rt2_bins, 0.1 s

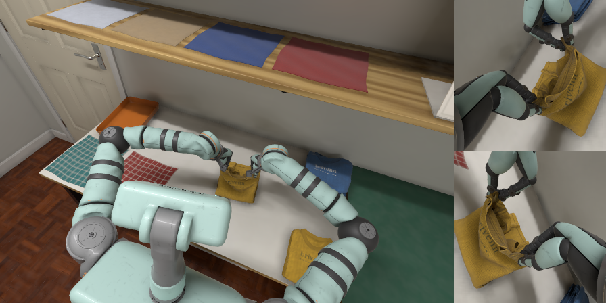R 574 -51 940, -4 -3 -100, 82 57 -5, 0, tips 13 30 106, 18 42 106, 4 44 106. L 554 67 940, -5 1 -100, -96 26 5, 0, tips 13 -31 105, 18 -42 105, 4 -39 103. Base. Camera 26 -126 1641, 64 22 -74, 38 -92 5

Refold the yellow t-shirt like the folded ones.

0 131 128 127 127 129 129 255 128 128 128 128 128 128 128 128 128 130 128 127 128 130 127 255 128 128 128 128 128 128 128 128 128 128 128 128
